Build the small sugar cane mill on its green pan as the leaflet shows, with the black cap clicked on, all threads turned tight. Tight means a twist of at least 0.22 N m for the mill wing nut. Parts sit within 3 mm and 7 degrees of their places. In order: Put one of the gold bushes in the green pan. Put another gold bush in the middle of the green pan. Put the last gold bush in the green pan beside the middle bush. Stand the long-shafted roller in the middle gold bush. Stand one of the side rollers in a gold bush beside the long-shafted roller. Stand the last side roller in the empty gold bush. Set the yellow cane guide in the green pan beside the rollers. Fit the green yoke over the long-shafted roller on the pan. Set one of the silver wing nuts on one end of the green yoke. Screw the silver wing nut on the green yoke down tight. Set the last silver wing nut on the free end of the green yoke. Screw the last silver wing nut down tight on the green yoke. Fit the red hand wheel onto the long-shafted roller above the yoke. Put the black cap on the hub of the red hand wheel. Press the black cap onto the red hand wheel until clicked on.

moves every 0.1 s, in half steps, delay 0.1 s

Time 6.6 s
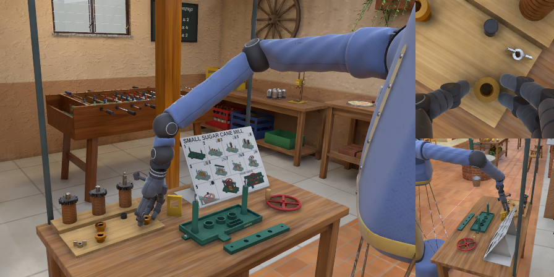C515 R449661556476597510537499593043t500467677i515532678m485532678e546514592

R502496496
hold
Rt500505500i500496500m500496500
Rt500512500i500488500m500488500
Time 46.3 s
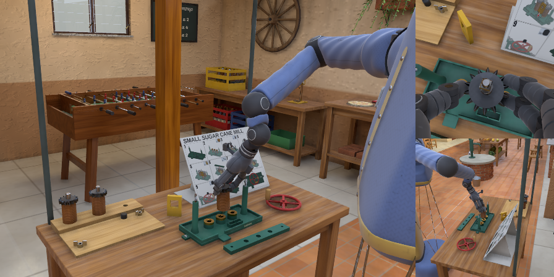C515 R518633562461587531561499579048t500464676i515536678m485534677e608510617

hold
R501496494500500502500
R500502496499498506500
R500506496497498508500
R500504498497498510500
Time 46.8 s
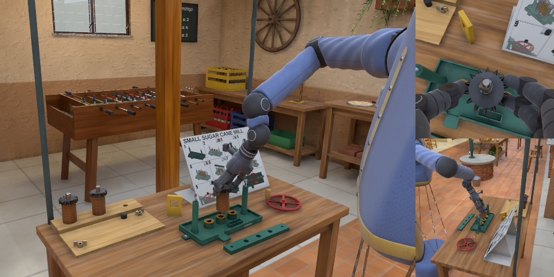C515 R518635562459586530561501580048t500464676i515536678m485534677e612512617

R500502498497498508500
R502506496499498506500
R500506496500498504500
R500506496
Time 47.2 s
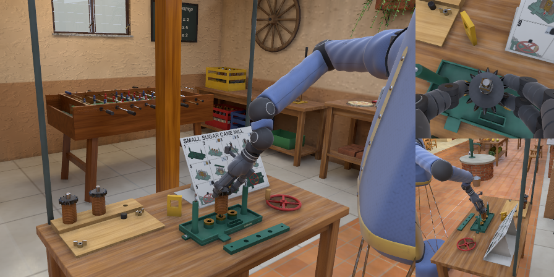C515 R518637562455584529560505580048t500464676i515536678m485534677e618514618

R502504496
R502504496
R502504496
R500506496
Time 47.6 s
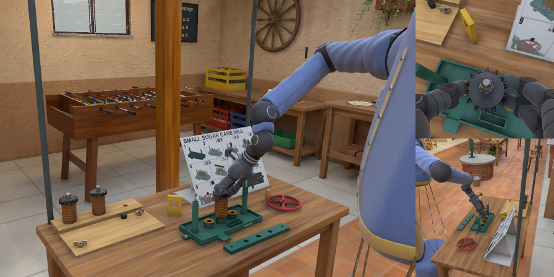C515 R518639562454584528559505580048t500464676i515536678m485534677e619515618

R500506496
R500504496m500479494
R502502496
hold
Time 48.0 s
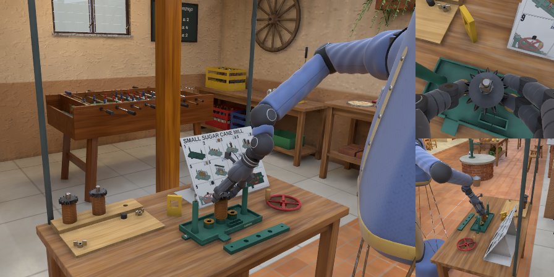C515 R517641562454584528559505580048t500464676i515536678m485534677e618516618

hold
hold
R500494496
hold
hold
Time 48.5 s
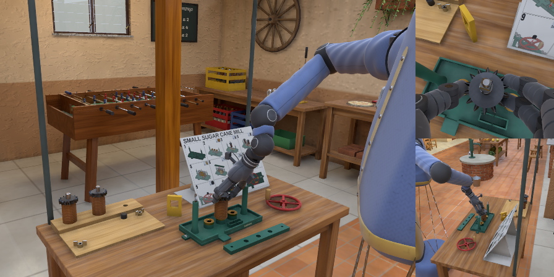C515 R518641562454584528559505580048t500464676i515536678m485534677e618516618

hold
R500496498t500527491i500479494m500482495
Rt500511497i500491498m500492498
Rt500499500i500501500m500501500
Rt500498500i500502500m500502500
Rt500497500i500503500m500503500
R502496496t500497500i500503500m500503500
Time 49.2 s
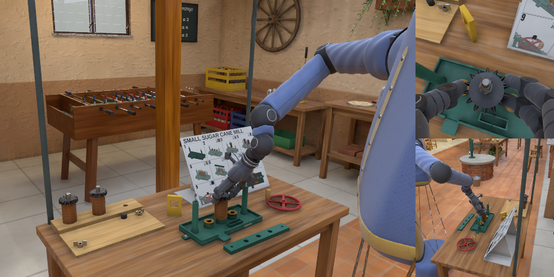C515 R517641562454584528559505580053t500461676i515538678m485536677e619516618

Rt500492500i500508500m500509500
Rt500492500i500509500m500510500
Rt500494500i500508500m500510500
Ri500502500m500504500
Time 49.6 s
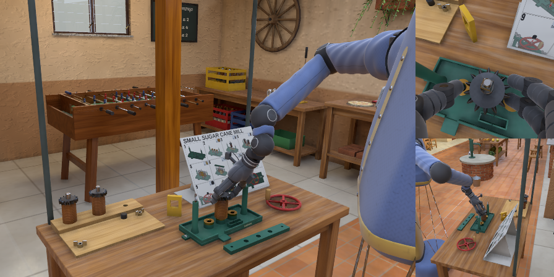C515 R518641562454584528559506580069t500454676i515546678m485545677e619516618

Ri500499500m500500501
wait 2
Rm500499500
hold
R500486498
R496470500
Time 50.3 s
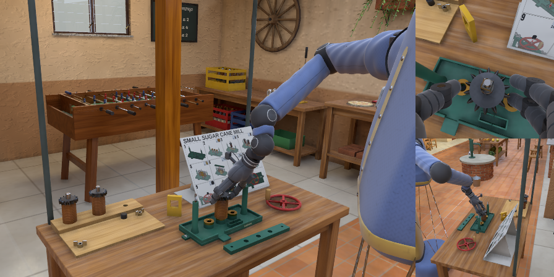C515 R518641562454584528559505580071t500453676i515546678m485546678e619516618

R475454507
R450446516
R421448521500502498500e446468494
R401460518m500499500e423470491
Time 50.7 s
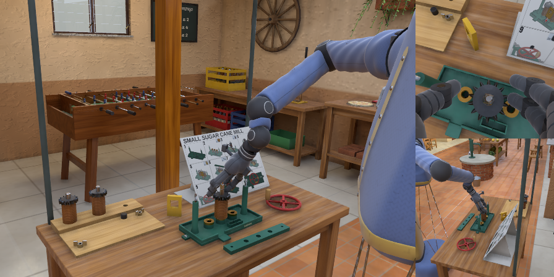C515 R511632565454584528559506580071t500453676i515546678m485546678e613511618

R389472515502502496500
R388482511
R386484507
R391488505502500498500e410490475
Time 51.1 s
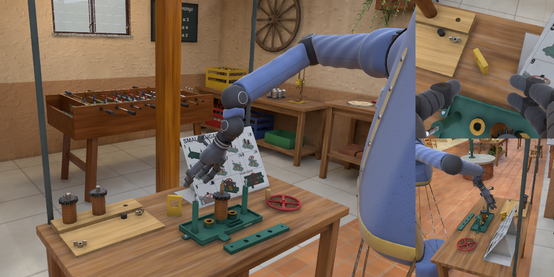C515 R488628569456585529560504580071t500453676i515546678m485546678e594508614

R389488503e409490473
R387490501502502498500e407496467
R389492499502502498500e409502467
R388492497e412498463
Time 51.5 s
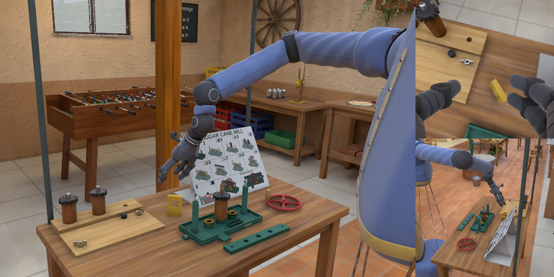C515 R464626570458586530561502579071t500453676i515546678m485546678e573506607

R388492497502500500500
R388490497502502498500
R390494495
R388492493
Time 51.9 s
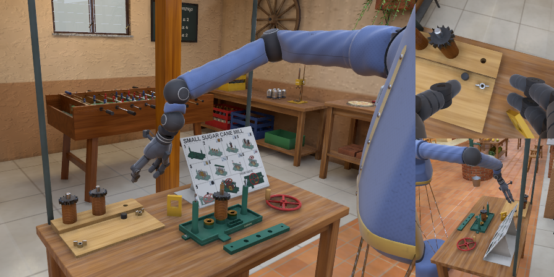C515 R437626570460586531562500579071t500453676i515546678m485546678e555506598

R388494491502500500500
R391496489502500498500
R399502486
R409506485
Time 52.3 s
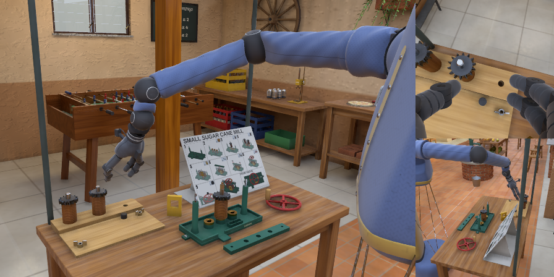C515 R416626569462587531562499579071t500453676i515546678m485546678e537508585

R433508488
R457508491
R480506496
hold
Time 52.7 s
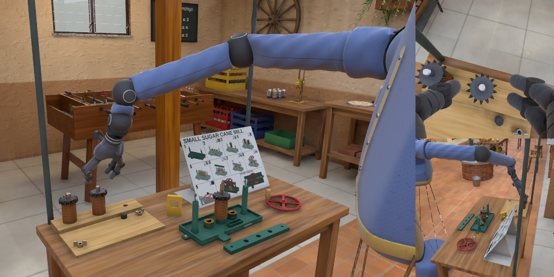C515 R403628567462587532562499579071t500453676i515546678m485546678e530511578

hold
hold
hold
hold
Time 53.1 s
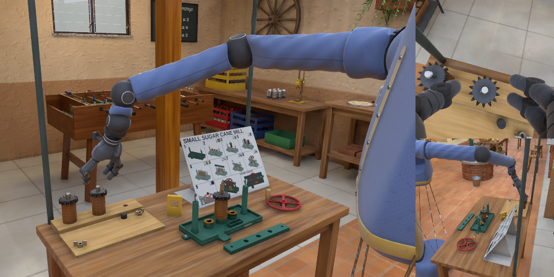C515 R403628567461586532562499579071t500453676i515546678m485546678e530511578

hold
R502498498
hold
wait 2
R502512498e491510489
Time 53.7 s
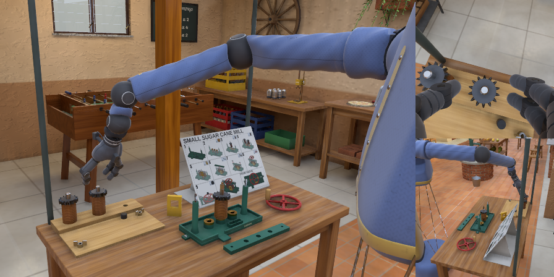C515 R403629567461586532562499579071t500453676i515546678m485546678e530511578

R502530498
R500550498
R500562498
R502552498
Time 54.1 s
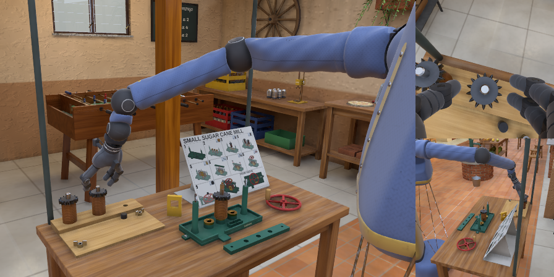C515 R403639567461587532562499579071t500453676i515546678m485546678e528516576

R502534496502500500500
R502514496
hold
hold
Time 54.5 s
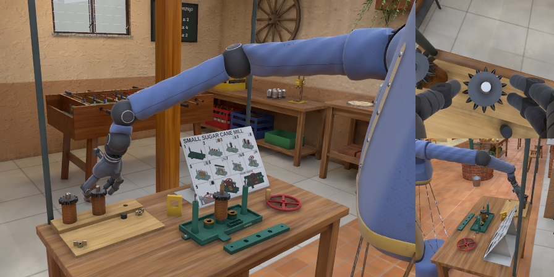C515 R403644567461586532562498579071t500453676i515546678m485546678e528519575

hold
Rt500504500i500496500m500496500
Rt500512500i500488500m500488500
Ri500488500m500488500
Rt500511500i500488500m500488500
